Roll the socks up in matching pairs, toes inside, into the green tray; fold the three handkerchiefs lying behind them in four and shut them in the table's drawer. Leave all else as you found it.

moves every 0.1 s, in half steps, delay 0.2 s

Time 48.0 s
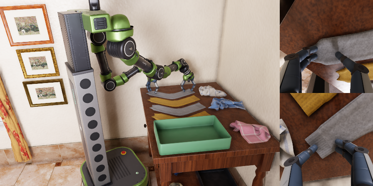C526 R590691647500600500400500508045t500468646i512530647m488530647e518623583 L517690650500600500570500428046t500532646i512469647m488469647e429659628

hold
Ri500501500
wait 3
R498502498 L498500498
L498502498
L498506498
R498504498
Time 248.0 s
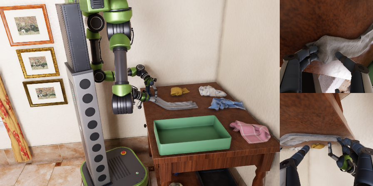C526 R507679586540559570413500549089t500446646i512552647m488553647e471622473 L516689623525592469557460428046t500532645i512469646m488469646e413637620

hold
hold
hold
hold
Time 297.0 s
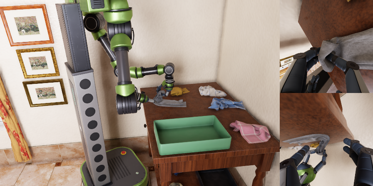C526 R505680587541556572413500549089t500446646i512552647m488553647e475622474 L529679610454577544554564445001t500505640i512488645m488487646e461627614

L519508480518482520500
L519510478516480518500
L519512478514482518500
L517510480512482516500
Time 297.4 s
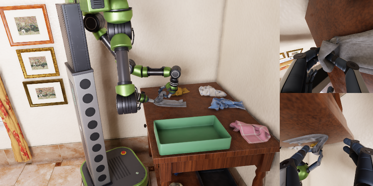C526 R506680587541556572413500549089t500446646i512552647m488553647e475622474 L532680607442566547551575457001t500505640i512488645m488487646e472621610

L510506487509488511500
hold
hold
hold
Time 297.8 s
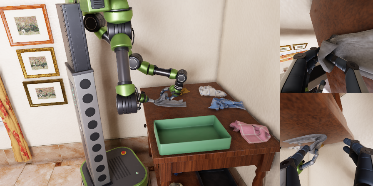C526 R506680587541556572413499549089t500446646i512552647m488553647e475622474 L535681604432557546547582468000t500505640i512488645m488487646e485609606

hold
hold
hold
hold
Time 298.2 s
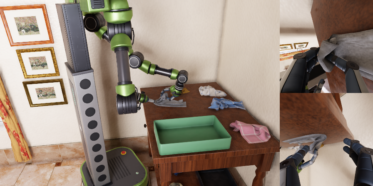C526 R505680587541556572413500549089t500446646i512552647m488553647e475622474 L535681604431556546546583469000t500505640i512488645m488487646e486608606

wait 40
L498500500
L502502500494494497500
L506504499486488496500
L510506499481484494500
L510508497479482491500
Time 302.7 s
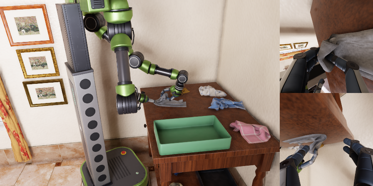C526 R505680587541556572413499549089t500446646i512552647m488553647e475622474 L535682604431557544547582468000t500505640i512488645m488487646e486608606

L513510495484482482500
L515510496491482473500
L513510495498482468500
L509508495500484468500
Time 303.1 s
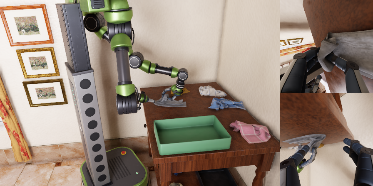C526 R506680587541556572413499549089t500446646i512552647m488553647e475622474 L537683603431565532555576465000t500505640i512488645m488487646e486609609

L506504497499490472500t500488495i500515494m500516493
L504500497497494477500t500502502i500503499m500504498
L506500497494498479500t500512505i500495501m500496501
L506500497492498481500t500514505i500493501m500494501
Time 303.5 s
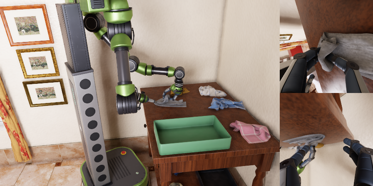C526 R505680587541556572413499549089t500446646i512552647m488553647e475622474 L539685602440576526569565469001t500506641i512488646m488487646e478616611

L506500497491500479500t500514504i500492501m500494501
L506502497489500476500i500495500
L504500497489500474500t500502500i500498500m500499500
L504500498487500472500t500499499
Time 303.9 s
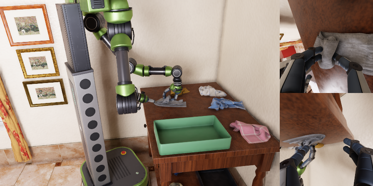C526 R506680587541556572413499549089t500446646i512552647m488553647e475622474 L541685601448583523576556467022t500521646i512481647m488481647e473620612

L504498498487500472500t500498499i500501500
L504496498489500474500
L504496498492500481500
hold
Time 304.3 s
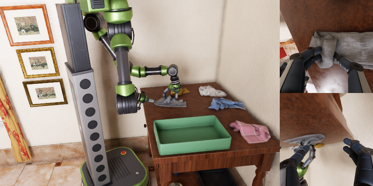C526 R505680587541556572413499549089t500446646i512552647m488553647e475622474 L543686600461591517583543464023t500521645i512481646m488481647e466625614

L500498500
hold
hold
hold
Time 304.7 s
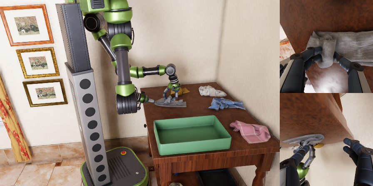C526 R506680587541556572413499549089t500446646i512552647m488553647e475622474 L543685600467593515586536463023t500521645i512481646m488481647e462627615

hold
L500496500497500494500t500501500i500498500m500498500
L502492498494500487500t500504500i500496500m500496500
L506482497492500483500i500496500
L513476495492500481500t500504500i500496500m500497500
L522472499492500481500t500506500i500494500m500494500
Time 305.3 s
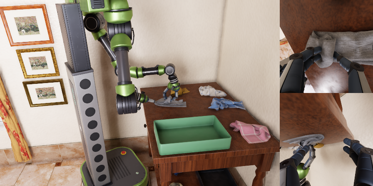C526 R506680587541556572413499549089t500446646i512552647m488553647e475622474 L544685600470595513587533462027t500523645i512479646m488478647e461628616

L534472502492498481500
L544476505490496481500t500503500
L551480508491496479500
L554486507491496479500
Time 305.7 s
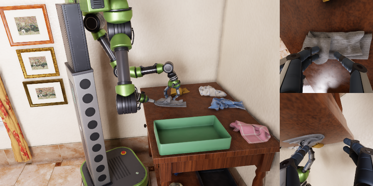C526 R505680587541556572413499549089t500446646i512552647m488553647e475622474 L548681600480598509590522462038t500529646i512473647m488473647e458629617

L554492505492496479500
L555500495492498481500
L554508488494498481500
L551516480494500483500
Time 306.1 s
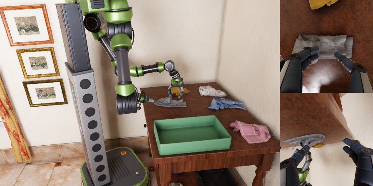C526 R505680587541556572413500549089t500446646i512552647m488553647e475622474 L557679600490599504592510463040t500529646i512472647m488472647e460628617

L545518477494500485500
L530514482
hold
L504502497
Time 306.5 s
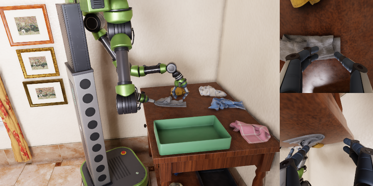C526 R506680587541556572413499549089t500446646i512552647m488553647e475622474 L565682597498600500593502463040t500529646i512472647m488472647e464626617

hold
hold
L498508502502500500500t500501500i500499500
L498518502502500502500
L498528504503500504500
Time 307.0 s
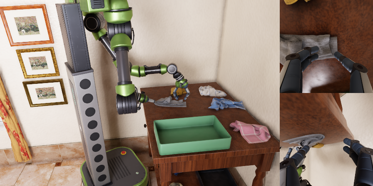C526 R505680587541556572413500549089t500446646i512552647m488553647e475622474 L566682596500600500593500463040t500529646i512472647m488472647e465626617

L496532503503498506500
L496534503
L496530503502500504500
L498520502502500502500
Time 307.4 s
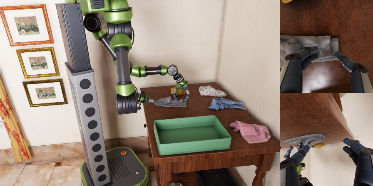C526 R505680587541556572413499549089t500446646i512552647m488553647e475622474 L566686597498600501593502463041t500530646i512472647m488472647e466625616

L498510502
hold
hold
hold
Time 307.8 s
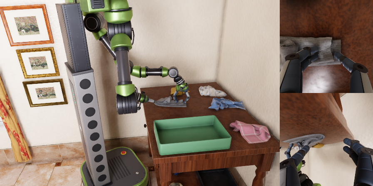C526 R505680587541556572413500549089t500446646i512552647m488553647e475622474 L566690597496600502593505463041t500530646i512472647m488472647e467624616

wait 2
L498502502
L498504502
L498506502
L498506502
L496508500
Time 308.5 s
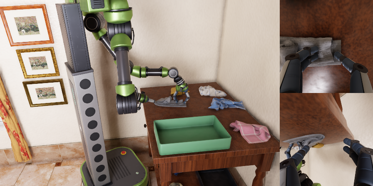C526 R505680587541556572413499549089t500446646i512552647m488553647e475622474 L566691597496600502593505463041t500530646i512472647m488472647e467624616

L496508502
Lm500499500
L496506502
L496506502500500502500
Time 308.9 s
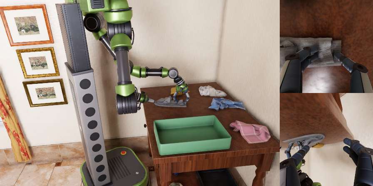C526 R505680587541556572413500549089t500446646i512552647m488553647e475622474 L566691597496600502593504464041t500529645i512471647m488472647e467624616

hold
hold
hold
hold
